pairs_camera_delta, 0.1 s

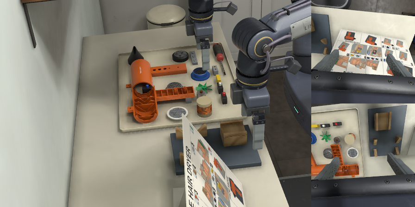R 139 -142 1525, 9 81 58, 7 58 -81, 110. L 214 52 1156, 9 81 58, 7 58 -81, 110. Base. Camera 1810, -9 -81 -58

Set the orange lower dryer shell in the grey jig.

R: position x=-20 y=+13 z=+38 rotation rx=+0.1 ry=+0.0 rz=+0.0 grip=-40 | L: position x=+0 y=+0 z=+0 rotation rx=-0.1 ry=+0.0 rz=+0.0
